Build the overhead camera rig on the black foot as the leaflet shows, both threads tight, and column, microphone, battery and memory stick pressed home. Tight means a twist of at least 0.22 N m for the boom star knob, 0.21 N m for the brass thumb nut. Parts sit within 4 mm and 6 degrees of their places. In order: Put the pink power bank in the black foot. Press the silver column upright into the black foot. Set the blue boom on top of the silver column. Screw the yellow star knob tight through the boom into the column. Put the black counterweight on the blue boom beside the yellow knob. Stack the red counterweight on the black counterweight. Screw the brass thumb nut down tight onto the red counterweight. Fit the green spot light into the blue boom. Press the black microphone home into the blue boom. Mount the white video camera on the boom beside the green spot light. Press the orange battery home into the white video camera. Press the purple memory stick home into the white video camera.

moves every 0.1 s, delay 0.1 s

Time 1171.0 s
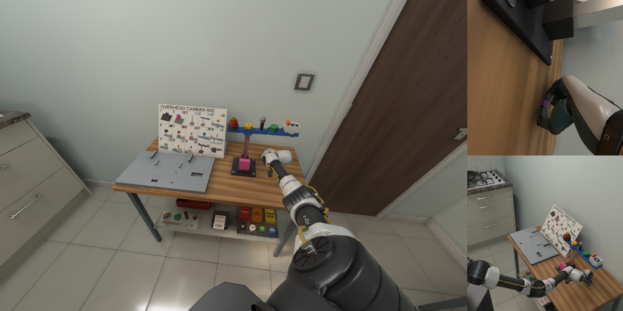C539 R566664437542577548425500566007t517530607i518561608m506544575r490540566l479539560e560607321 E459536

Rt501502498i501496498m500500497r500500497l501500497
R500499497
Rt501503499i501495498m500500497r500500497l501500497
Rt500503499m500500497r500500497
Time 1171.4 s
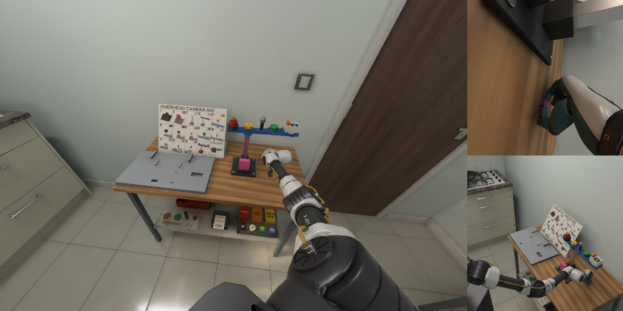C539 R566664437542577548425500566006t518531606i518561608m506544572r490540564l479539558e560607321 E459536

Rm500500497l500500498
Rm500500497r500500497l500500498
hold
R500498498m500500497r499501498l500501498
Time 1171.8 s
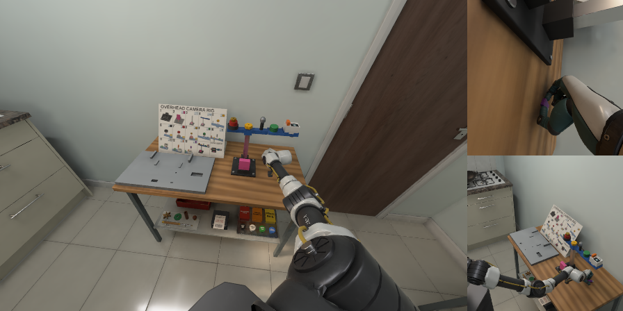C539 R566664437542577548425500566006t518532606i518561608m506544568r491540561l479539555e560607321 E459536

hold
hold
R500499498m500500499r500501498l500501499
hold
hold
R500498498
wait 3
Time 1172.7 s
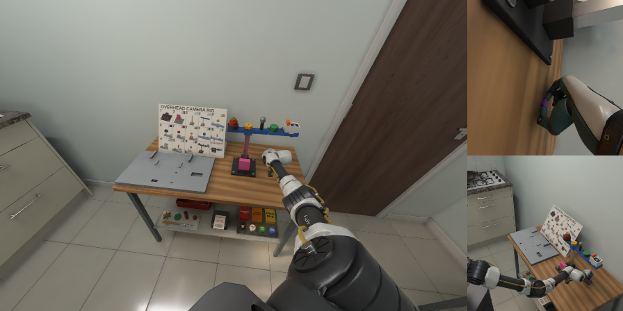C539 R566664437542577548425500566006t518532606i518561608m507544565r490542557l478541552e560607321 E459536

hold
R500495497t499504498i501493497m500501499r500501500
R499491497r500501499l500501499
R499487498m500501498
R500487498t500501499i501495498m500500499
R500487498i501496498m500499501r500500501l501499501
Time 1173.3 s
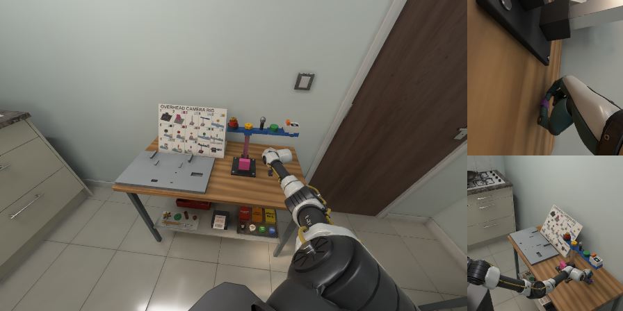C539 R566662436542577548425500566006t517532606i518561608m506545564r490542557l478542551e562607320 E459536

R500488498m500499503
Rr500499502l501499502
R500495498m500500502
R499497498
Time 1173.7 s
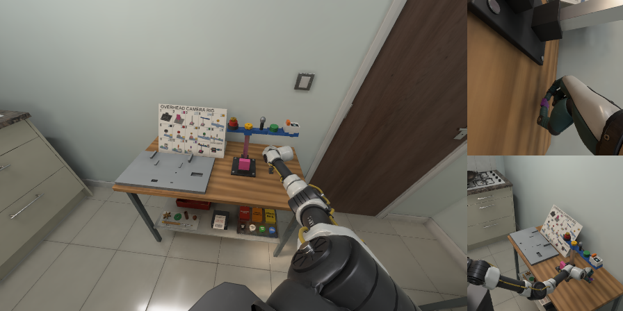C539 R566659437542577548425500566006t518532606i518561608m506544566r490542558l479541553e564607320 E459536

hold
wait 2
R499495497
R498493497501502501500i501495498
R498493496501504502500
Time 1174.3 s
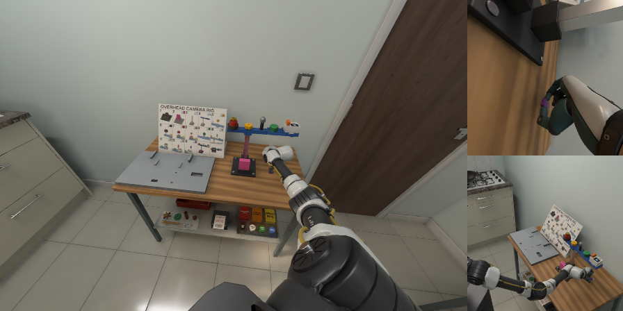C539 R566658436542577548425500566006t518532606i518561608m506544567r490541559l479541553e564607319 E459536

R497495495501506503500
R494494494501508505500
R491494492501511507500
R489492489502513508500
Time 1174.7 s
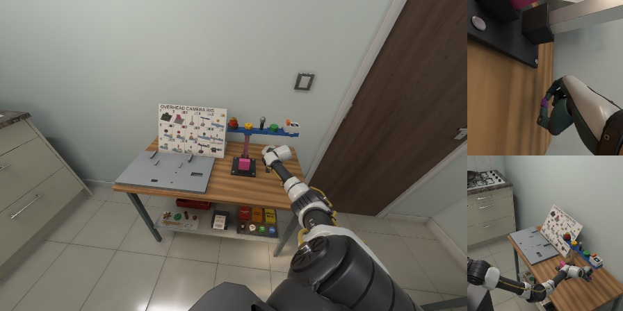C539 R564656435542579545432495573006t518532606i519561608m506544567r490541559l479541553e566608317 E459536

R486491486504515509500
R483490482505516509500
R480490477506516510500m500500499
R479489474508515510500t500502499i501494497r500501499l500500499
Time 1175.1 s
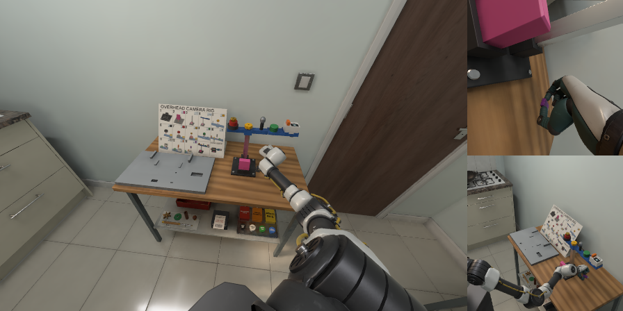C539 R558653429541582540451483586006t518532606i519561608m506544567r490541559l479541553e569612312 E459536

R480490472508515510500t500503499m500500498r500501498l500501499
R481492471508515510500t500504498i501493496m500501498l500501498
R483493471508515511500t500505498i501492496m500501498
R485494472508515511500r499501499
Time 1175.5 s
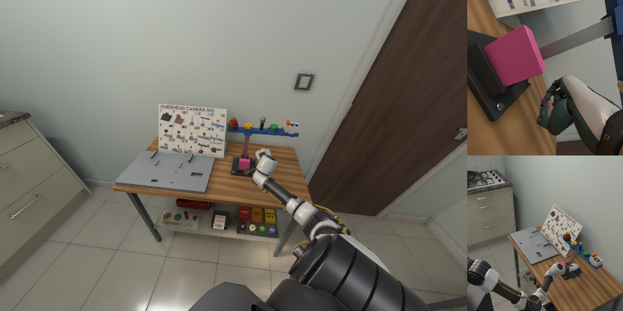C539 R550650419538583541471469591006t518532607i519560608m507545564r490542557l478541552e574616304 E459536

R487494475508514511500m500500499
R488495478508514511500i501492495
R489495481507514512500t500506497r500500499
R490496482507513512500
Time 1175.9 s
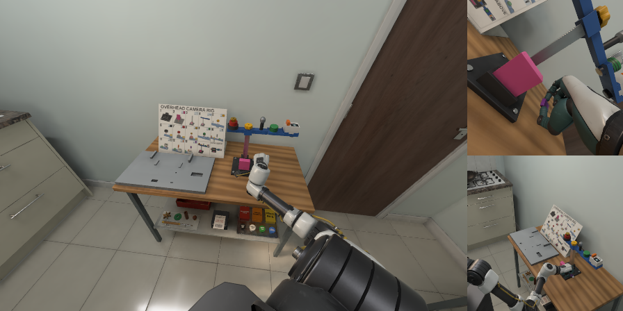C539 R544648408533584543499454589006t518532607i518560608m507545563r490543556l478542551e574620298 E459536

R491496484508513512500t500504498i502493496
R491496486508513512500t499502499i501495497
R491496488507513512500m500500501r500500501l500500501
R491496489507512512500t499501499m500499502
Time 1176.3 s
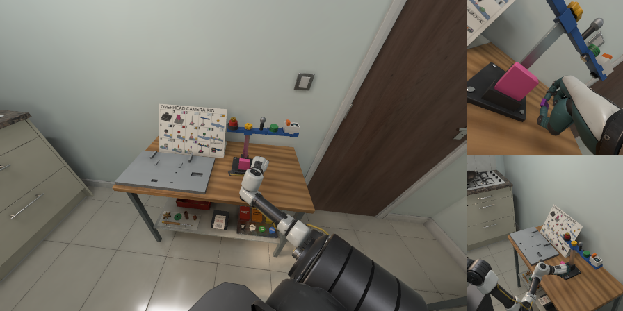C539 R540647402526584547525447581006t518532607i518560608m507545563r490543556l478542551e569625294 E459536

R490496490508512513500t500501499r500499502l501499501
R490497491508513513500l501499501
R489497491508513513500
R488497491508512512500
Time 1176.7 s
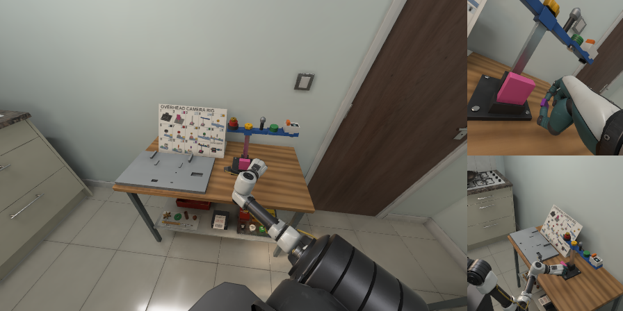C539 R536647398519583552549446568006t518531607i518560608m507544565r490542558l479541553e562630291 E459536

R488497492508512513500
R487498493508512513500
R486497493508512513500
R484497493508512513500
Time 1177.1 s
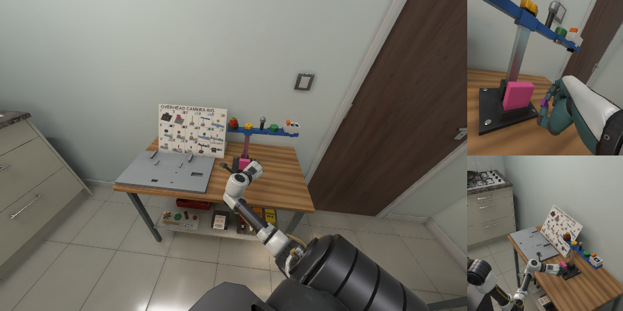C539 R531646395514580559570450551006t518531607i518560608m507544565r490542558l479541553e553634289 E459536

R482497493508512513500
R481497493507512513500
R480496493507511513500
R477496493508512513500
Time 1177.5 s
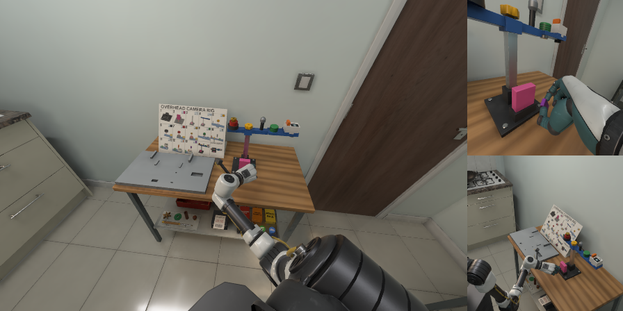C539 R523645393510575565586461532006t518531607i518560608m507544565r490542558l479541553e542636288 E459536

R475496493508512513500
R472495492508512513500
R470495492507512513500
R468494491507512513500
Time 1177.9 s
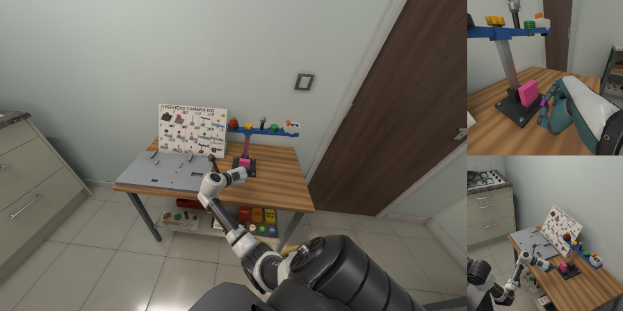C539 R512644390508569572596475512006t518531607i518560608m507544565r490542558l479541553e528636288 E459536

R465493491506512513500
R465494491505510511500
R467494491503509510500
R470496491501508508500
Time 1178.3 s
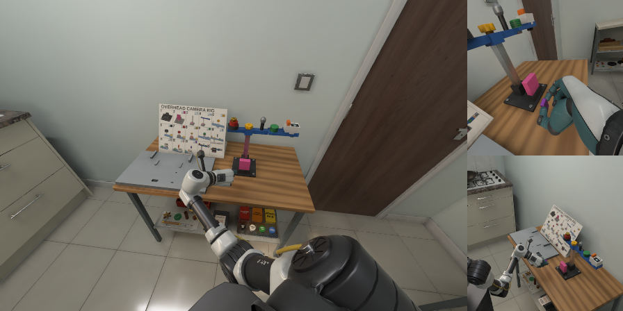C539 R498642387509564576600492495006t518531607i518560608m507544565r490542558l479541553e512633288 E459536

R473496492500507507500
R483497494
hold
R500499498499500500500
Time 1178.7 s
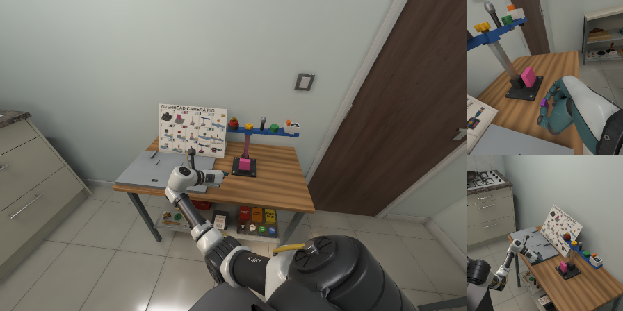C539 R489641385510565576599500487006t518531607i518560608m507544565r490542558l479541553e502629289 E459536

hold
R500498499
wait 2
R500499500
hold
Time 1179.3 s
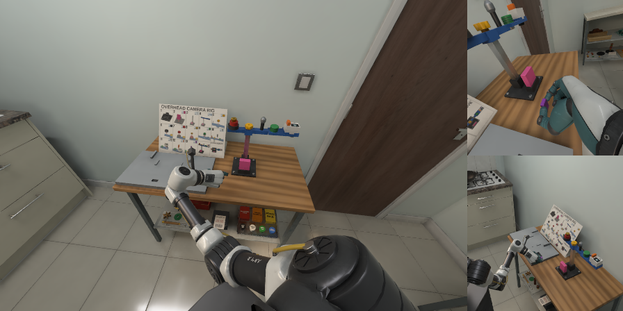C539 R489641385510565575599500487006t518531607i518560608m507544565r490542558l479541553e502629289 E459536

hold
hold
B502502500
B508510500
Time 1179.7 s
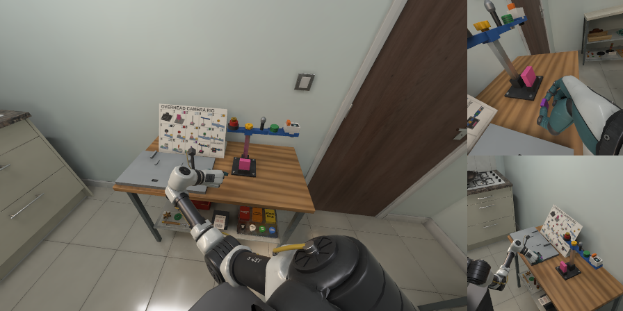C539 R489641385510565575599500487006t518531607i518560608m507544565r490542558l479541553e502629289 E459536

B516521501
B525531501
B532539501
B537546501
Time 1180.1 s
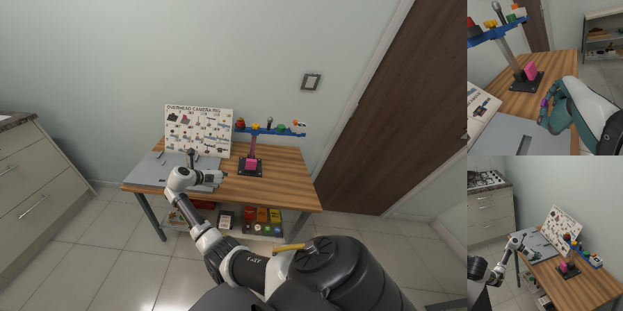C539 R488641385510565575599500487006t518531607i518560608m507544565r490542558l479541553e503629289 E459536

B539549502
B538548502
B537547502
B534543501
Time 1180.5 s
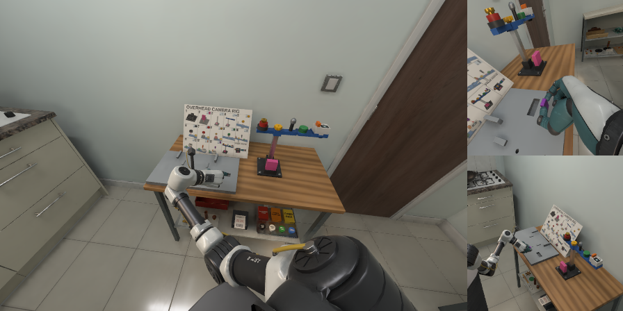C539 R489641385510565575599500487006t518531607i518560608m507544565r490542558l479541553e506629289 E459536

B528535501
B521526501
B513516501
hold
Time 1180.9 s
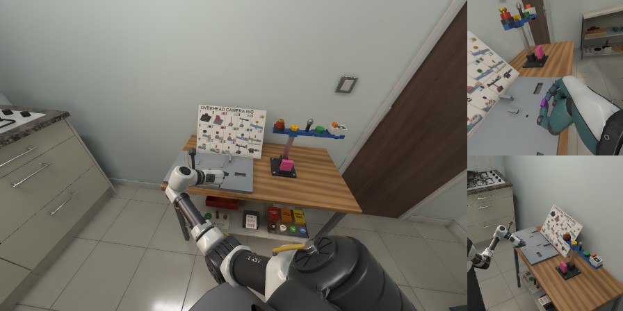C539 R490641385510565575599500487006t518531607i518560608m507544565r490542558l479541553e506629289 E459536

hold
hold
R500499500
hold
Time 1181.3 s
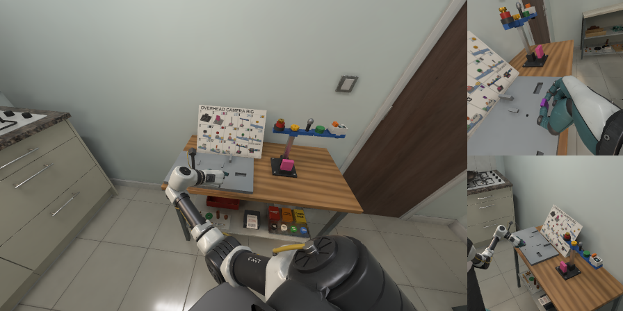C539 R489641385510565575599500487006t518531607i518560608m507544565r490542558l479541553e502629289 E459536

hold
hold
hold
hold
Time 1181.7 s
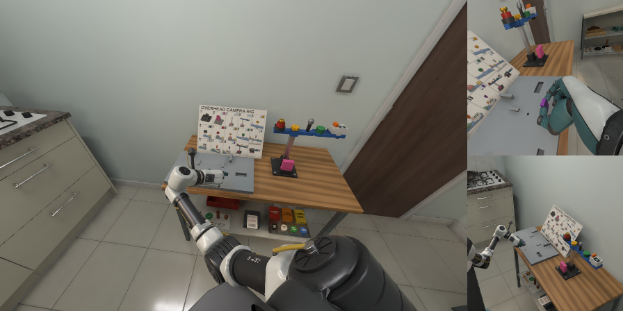C539 R489641385510565575599500487006t518531607i518560608m507544565r490542558l479541553e502629289 E459536

R501504499
R500510500
R501514501
R501513501501499499500
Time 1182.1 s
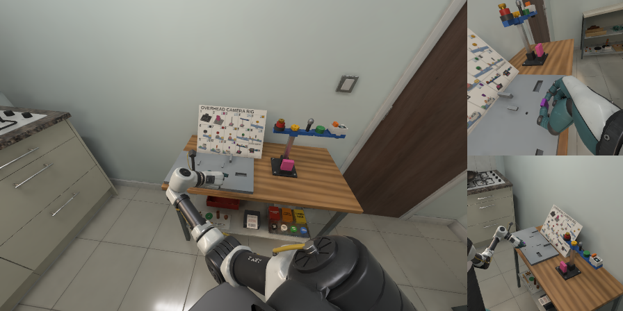C539 R489644385510565575599500487006t518531607i518560608m507544565r490542558l479541553e502629289 E459536

R501512500
R501510500
R501508500
R501505500
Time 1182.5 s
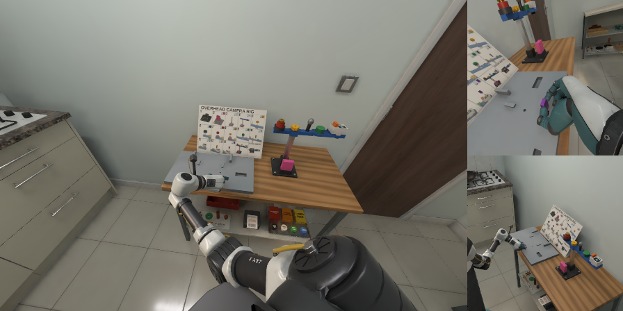C539 R490650386510565576599499488006t518531607i518560608m507544565r490542558l479541553e504630289 E459536

R500502500
R500499499
R500498499
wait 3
R499499499500499500500
R499501499
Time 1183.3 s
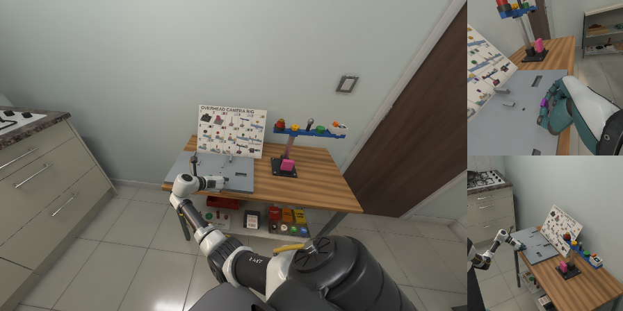C539 R490652386510565576599499488006t518531607i518560608m507544565r490542558l479541553e504630289 E459536

R500502498
R500502498
R500502499
R500502499
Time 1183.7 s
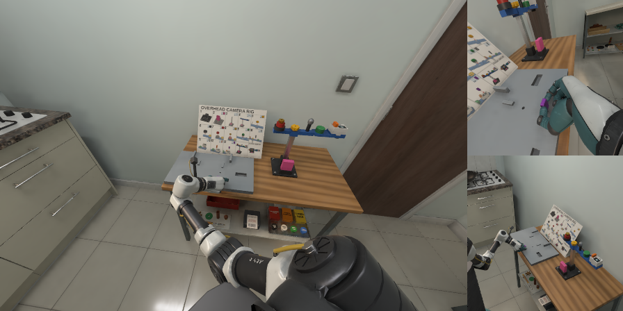C539 R490653386509565576599499488006t518531607i518560608m507544565r490542558l479541553e504630288 E459536

R500502499
R500503498
R500502498
R500500499
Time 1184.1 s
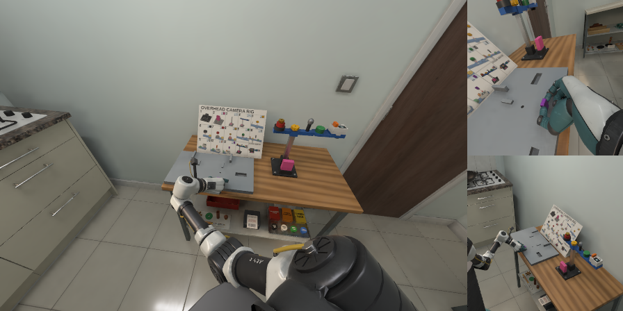C539 R490655386509565576599499488006t518531607i518560608m507544565r490542558l479541553e504630288 E459536

R500499499
hold
hold
Ri500498499
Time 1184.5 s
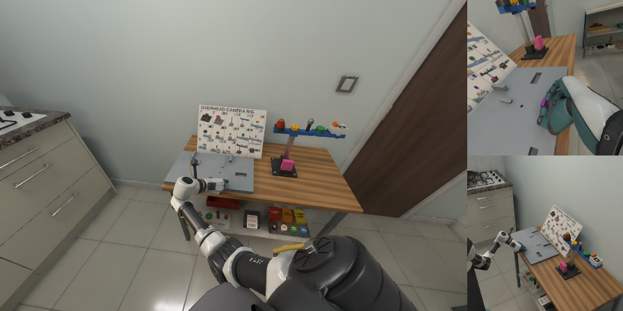C539 R490655386509565576599499488006t518531607i518560608m507544565r490542558l479541553e504630288 E459536

Rt500499500i500499500
Rt500498500i500502500
Rt500495501i500504500
Rt499491500i499510499m500500502r500500502l500500502
Rt499494500m500499505r500498503l500499504
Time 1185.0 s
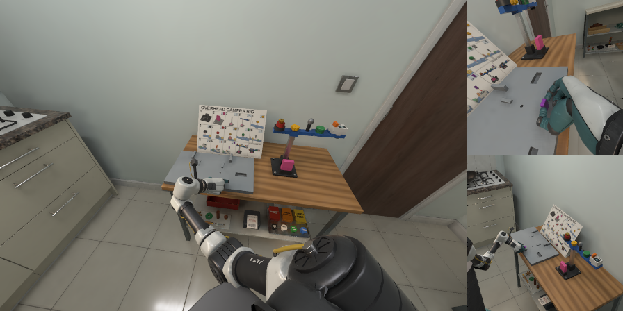C539 R490655386509565576599499488010t518529607i518563608m507544565r490542558l479541553e504630288 E459536

Ri499505500m500500506r500497504
Rm500500506r500498503l501499504
Rr500500502
Rm500500503r500500502l500500502
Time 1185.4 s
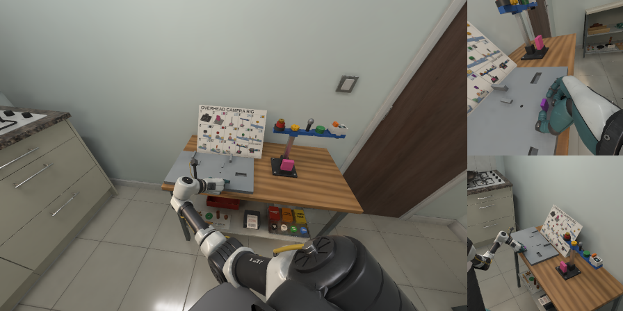C539 R490655386509565576599499488020t517523607i517571608m507544571r490539563l478539557e504630288 E459536

Rr500500502
Rl500500501
Rr500501501
R500494499r500501501
R500486499
R500480499
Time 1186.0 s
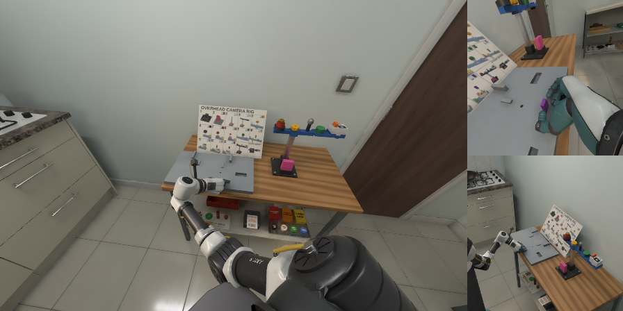C539 R490655386509565576599499488020t517523607i517571608m507544574r490540566l478539560e504630288 E459536

R500479498
R500484499
R500491499
hold
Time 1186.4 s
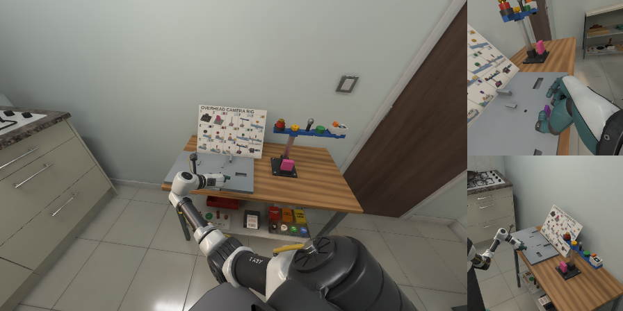C539 R490648386509565576599499489020t517523607i517571608m507544574r490540566l478539560e504630289 E459536

hold
hold
Rt500498504i499503506
Rt501490513i498514515
Rt500477516i498526515
